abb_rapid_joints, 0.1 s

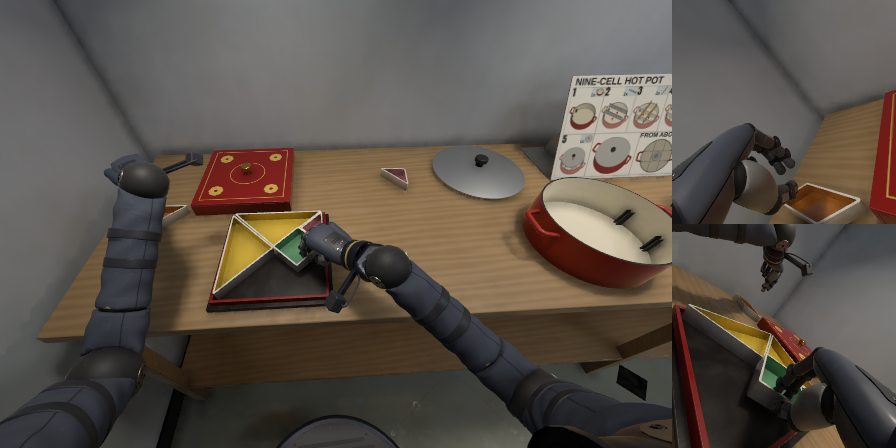R joints 17 21 -39 119 21 -52 9, 495 10 52, 35 31 -89, 66 59 47, 0, tips 14 39 124, 24 54 125, 6 54 126, -10 43 56, -22 42 51. L joints 35 18 -9 92 -23 -76 41, 683 388 134, 36 30 -88, -68 -56 -47, 13, tips 15 -33 124, 24 -61 126, 7 -61 126, -10 -40 66, -21 -40 59. Torso joints 649. Base. Camera 129 -8 559, 67 -7 -74, -11 -99 0
T_ROB_R: MoveAbsJ [16.8,21.5,-38.6,119.2,21.0,-52.0,9.1], vmax, fine, tool0;
T_ROB_R: g_MoveTo 0.0;
T_ROB_R: Set_thumb [14.4,39.2,124.0];
T_ROB_R: Set_index [23.6,53.9,125.0];
T_ROB_R: Set_middle [5.9,54.2,125.5];
T_ROB_R: Set_ring [-9.8,43.0,56.0];
T_ROB_R: Set_little [-21.8,41.7,50.8];
T_ROB_L: MoveAbsJ [34.9,17.6,-8.5,91.7,-22.8,-75.6,41.3], vmax, fine, tool0;
T_ROB_L: g_MoveTo 13.4;
T_ROB_L: Set_thumb [15.1,-32.7,124.0];
T_ROB_L: Set_index [24.1,-61.1,125.5];
T_ROB_L: Set_middle [6.5,-61.2,125.6];
T_ROB_L: Set_ring [-9.8,-40.1,66.0];
T_ROB_L: Set_little [-21.1,-39.6,59.0];
Set_torso [649.0];
Set_base [0.0,0.0,0.0];

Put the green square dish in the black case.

T_ROB_R: MoveAbsJ [16.0,21.8,-38.8,118.4,20.7,-50.3,8.7], vmax, fine, tool0;
T_ROB_R: Set_thumb [15.9,53.0,119.1];
T_ROB_R: Set_index [22.1,47.3,122.4];
T_ROB_R: Set_middle [5.5,47.3,122.3];
T_ROB_R: Set_ring [-10.0,42.8,55.9];
T_ROB_R: Set_little [-21.2,41.3,51.1];
T_ROB_L: g_MoveTo 13.7;
T_ROB_L: Set_thumb [15.3,-32.8,124.1];
T_ROB_L: Set_index [24.1,-61.2,125.5];
T_ROB_L: Set_ring [-9.9,-40.1,65.9];
T_ROB_L: Set_little [-20.9,-39.6,59.0];
